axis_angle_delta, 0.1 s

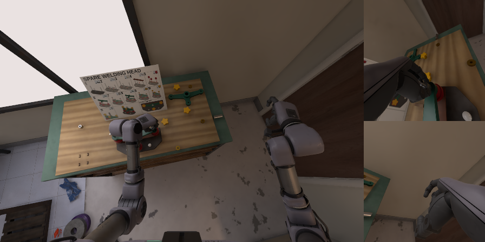R 468 -380 311, 34 -7 -94, 92 -18 34, 31, tips 15 15 109, 24 78 110, 5 43 74, -11 40 66, -27 38 59. L 456 166 125, 2 -1 -100, -68 74 -1, 12, tips 15 -34 124, 22 -61 125, 5 -60 125, -12 -43 56, -28 -40 51. Base. Head 0 69. Camera 216 0 854, 36 0 -93, 0 -100 0

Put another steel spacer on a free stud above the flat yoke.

right position: 0.0 0.0 0.0; gripper: 3.1; thumb: 0.0 0.0 0.0; index: 0.0 0.0 0.0; middle: 0.0 0.0 -0.1; ring: 0.0 0.0 -0.1; little: 0.0 0.0 0.0
left position: 0.0 0.0 -0.2; rotation: 0.00 -0.98 -0.20 0.1; gripper: 0.0; thumb: 0.1 -0.9 -0.2; index: 0.0 0.5 -0.1; middle: 0.0 0.6 -0.2; ring: 0.0 0.0 0.0; little: 0.0 0.1 0.0
base: 0.0 0.0 0.0
